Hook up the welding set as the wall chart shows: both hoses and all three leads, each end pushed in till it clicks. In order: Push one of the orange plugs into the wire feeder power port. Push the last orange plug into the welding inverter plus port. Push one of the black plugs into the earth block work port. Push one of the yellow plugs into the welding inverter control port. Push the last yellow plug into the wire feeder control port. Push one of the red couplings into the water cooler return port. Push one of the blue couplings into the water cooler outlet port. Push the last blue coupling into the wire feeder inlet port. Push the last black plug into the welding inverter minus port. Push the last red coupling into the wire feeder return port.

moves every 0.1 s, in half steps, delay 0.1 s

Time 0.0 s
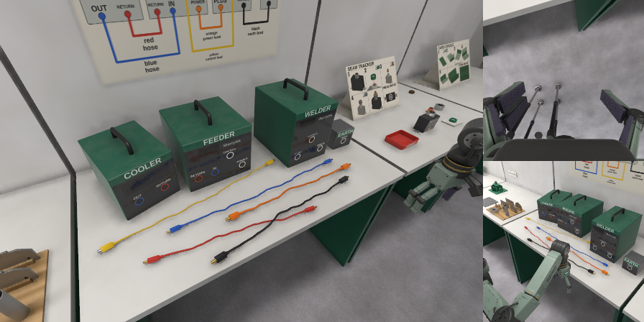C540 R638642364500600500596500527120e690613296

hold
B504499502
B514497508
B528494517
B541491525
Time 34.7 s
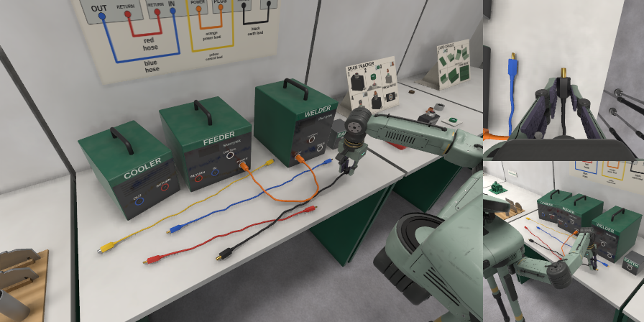C540 R605659426518597514563500422023e660600356

R587454569500460500500e515510484
R594464577502456499500e512516492
R594480577501452497500e509524500
R595492578501450497500e504528509
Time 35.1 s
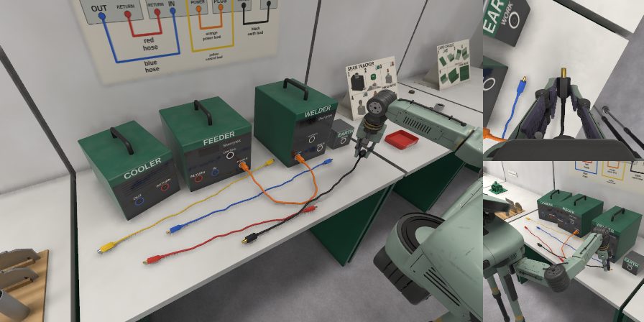C540 R623650440512598518583500445023e662601353

R590502577502450499500e500532518
R585510575502450499500e496532524
R568518567502448499500e491532528
R549522556502448499500e488530530
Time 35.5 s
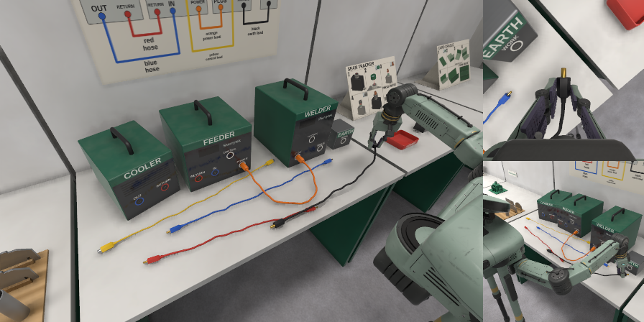C540 R642650456504598521597500478023e662607356

R521528543502448499500e489530528
R491532528504448498500e493528521
R458538514501448497500e495528513
R436540504502450499500e495524513
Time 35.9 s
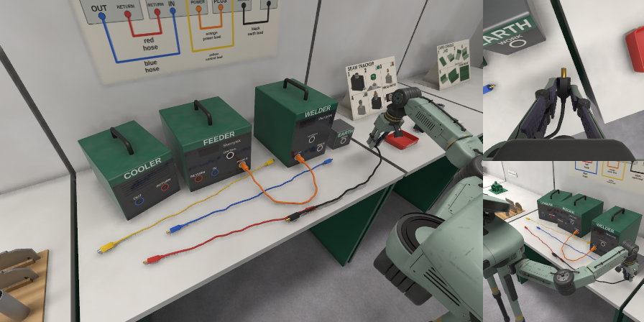C540 R645657464496597522599500516023e660614362

R424538503500458500500
R433528508500470500500
R449516518500482500500
R467508525500492500500
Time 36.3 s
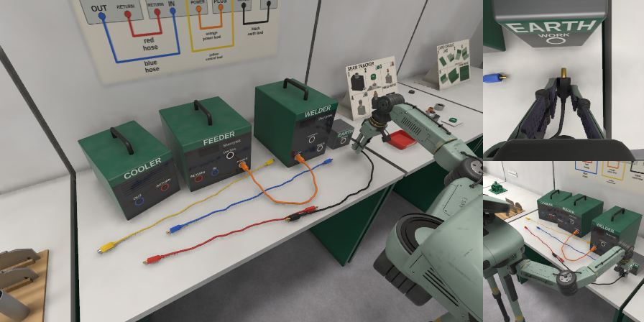C540 R630664465491597521591499542023e658618365

R479502526
R488500521500500500500
R493500512
hold
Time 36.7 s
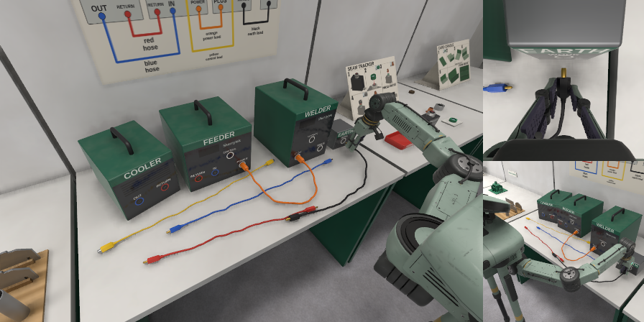C540 R626664470491598520590500544023e654619371

hold
hold
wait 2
R499498503
R499498507501498502500
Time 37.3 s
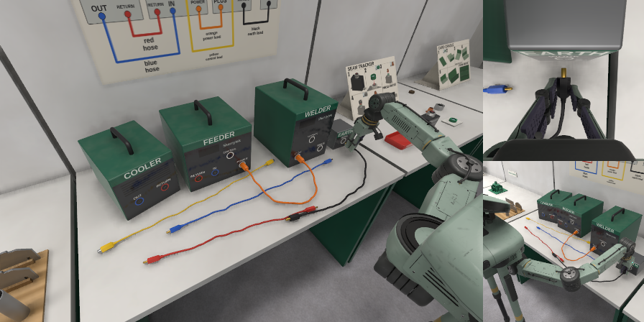C540 R626664470491597520590500544023e653619371

R496498511
R496500511
R494500512
R496500511
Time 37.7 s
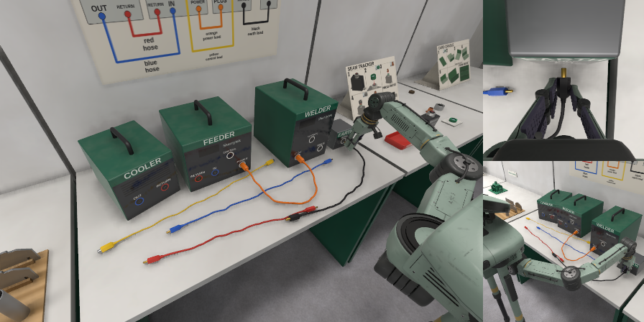C540 R625664472490597520590500545023e652620373

R494500510
R495498509
R494498512
R494500512e489492510
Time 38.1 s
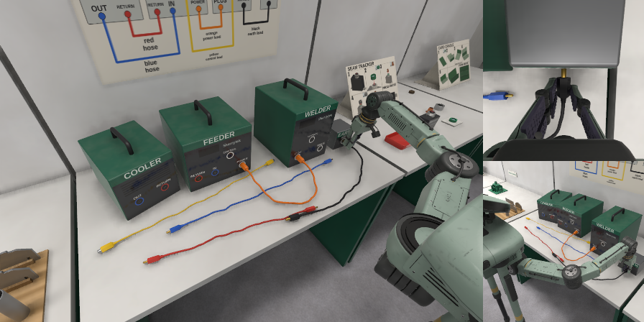C540 R624664474490597520590500544023e650620374

R494500512
R494500514
R494500514
R494500512
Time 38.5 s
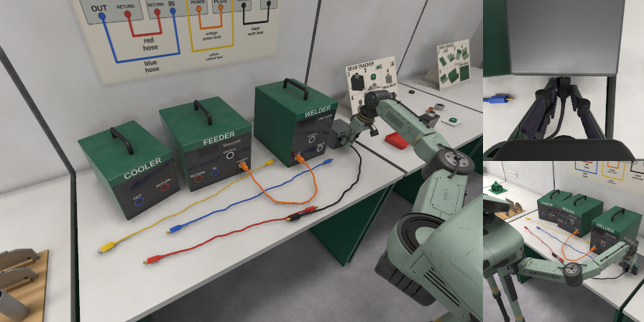C540 R624664476490597520589500545023e647619376

R494500514
R493500517
R493502517
R494500514
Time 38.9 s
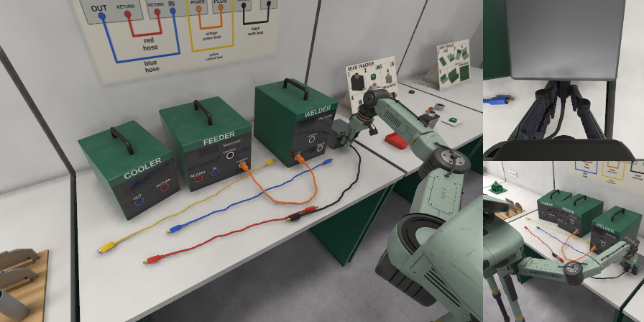C540 R623664477490598519589500545023e646619378

R493500517
R501502502500500500500
R501502502503500501500
hold
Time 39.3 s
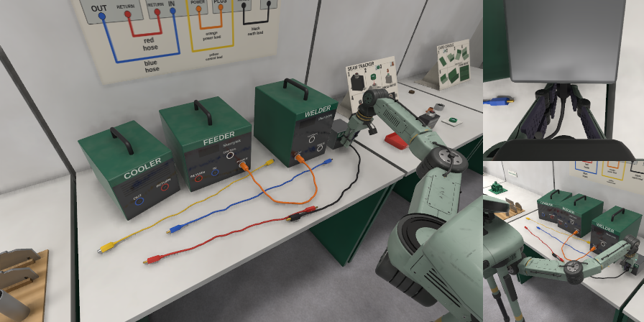C540 R623664477490598519589501545023e645619378

hold
hold
hold
R500502500503500501500
R502502499
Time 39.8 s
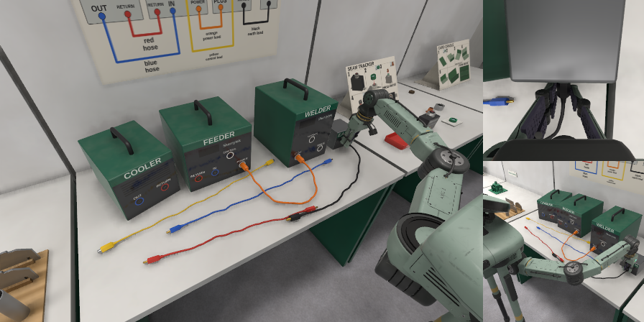C540 R623664477490598520589501545023e646619378

hold
R502500499
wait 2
R502500499500500500515
R502500499500500500513
hold
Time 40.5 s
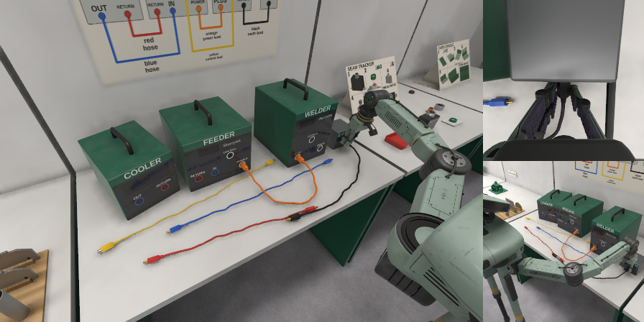C540 R623664477489597521589500545024e647619377

hold
hold
hold
R499490498
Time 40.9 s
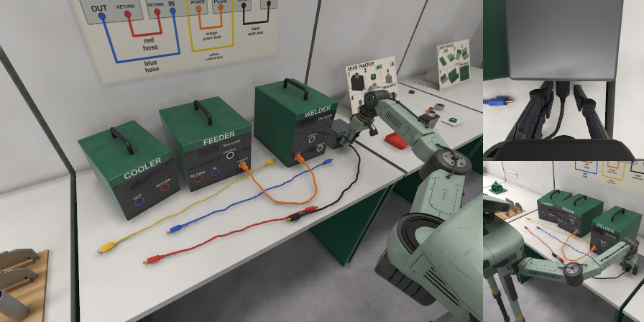C540 R623664477489597521589500545036e647619377

R501472493
R499452485500502500500
R492438475500506500500
R474438459498510501500e516462477
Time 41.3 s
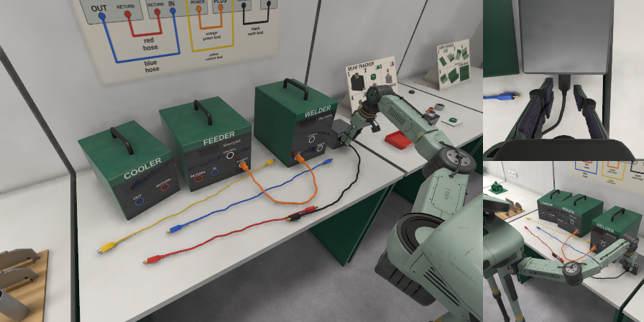C540 R623657475489597521590500544036e648617376

R447448441497516504500e525464468
R423462428497522504500e526472467
R412476423497526504500e522478472
R405484422498528505500e514478478
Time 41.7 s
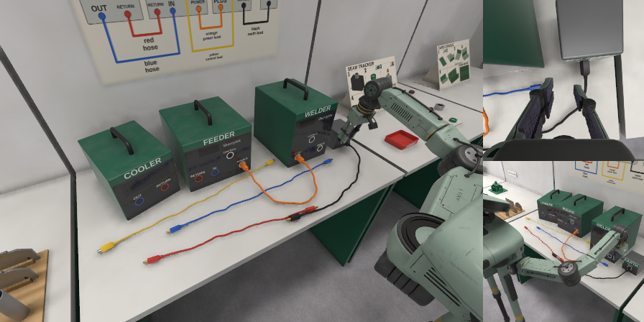C540 R611647462491597522595502532036e652610370

R403488422498530505500e507478483
R401492423496530506500e497476495
R398494427496530506500e489474501
R396498430498532505500e478472510
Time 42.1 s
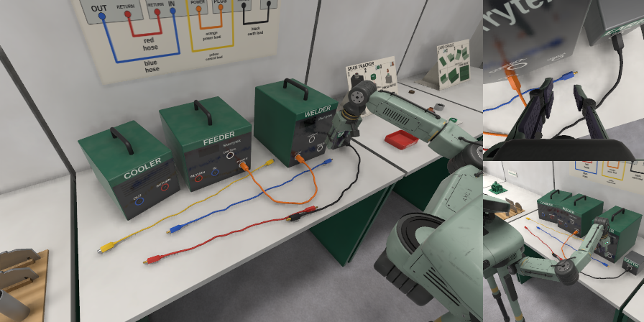C540 R591645446493597523599505511036e654605366

R393498434498534505500e468470517
R390502442498536505500e457478532
R385504449498538505500e444498549
R384508467500540504500e428496557
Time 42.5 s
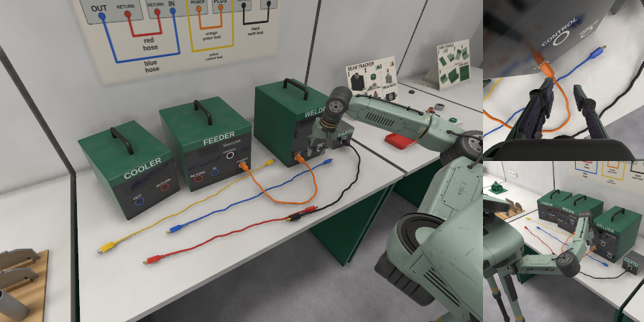C540 R568645433496597524599508485036e648599370

R379512485501544506500e411492560
R384518512503548505500e398512569
R390524539503550505500e390524566
R406534563503548505500e391522555
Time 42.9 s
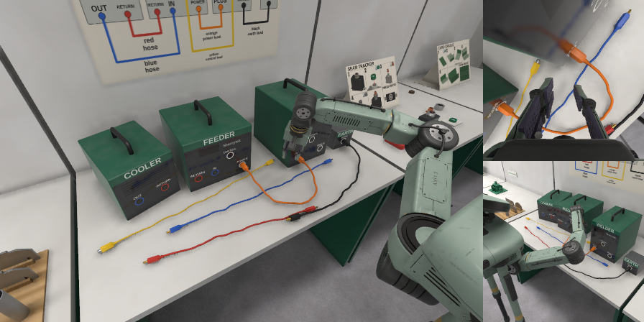C540 R544647432501597526588511454036e630599383

R423538579503544505500e399518540
R446540572504534505500
R470538548504520505500
R489532523
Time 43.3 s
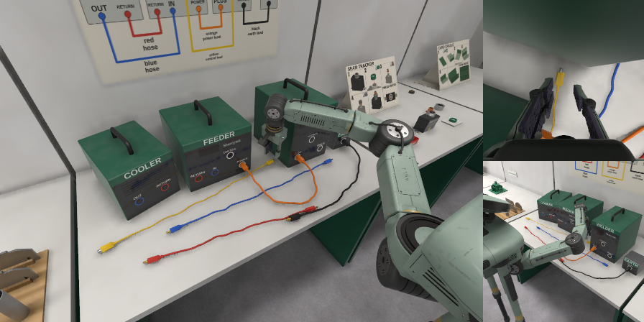C540 R529655446506596526572514432036e608604392

R498528510
R500520504
R501510502
hold
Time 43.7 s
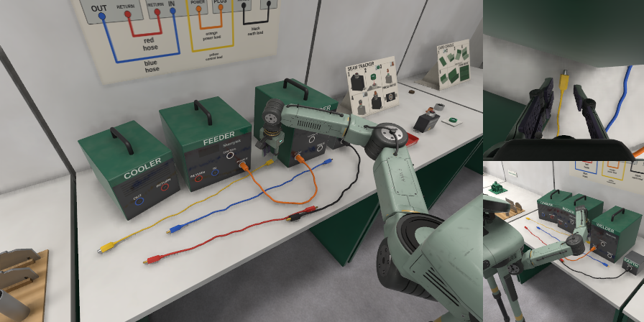C540 R528660448505596527570515431036e606607394

hold
R500500500500502500500
hold
hold
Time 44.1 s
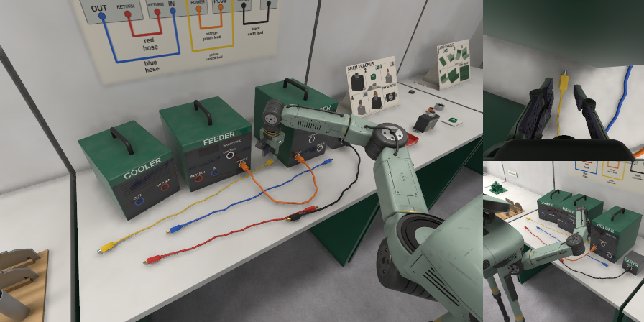C540 R528660448505596527570516430036e607607394

R500512504500498500503
R499526507
R497538508500500500497e497512504
R495538504
